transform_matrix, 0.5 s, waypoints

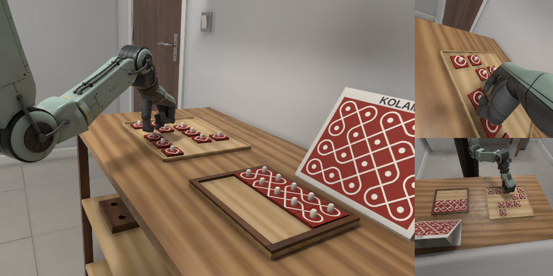R 574 192 30, 0 0 -100, 93 36 0, 6, tips 22 39 129, 24 74 131, 8 52 89, -13 48 79. Base. Camera 13 -619 340, 66 68 -31, 73 -68 7
matrix: -0.359 0.933 -0.001 0.574 0.933 0.359 0.001 0.192 0.001 -0.001 -1.000 0.030; gripper: 0.006; thumb: 0.022 0.039 0.129; index: 0.024 0.074 0.131; middle: 0.008 0.052 0.089; ring: -0.013 0.048 0.079
base: 0.000 0.000 0.000

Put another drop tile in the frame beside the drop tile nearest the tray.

matrix: -0.359 0.933 0.001 0.573 0.933 0.359 -0.001 0.192 -0.001 0.001 -1.000 0.011; gripper: 0.005; thumb: 0.022 0.039 0.128
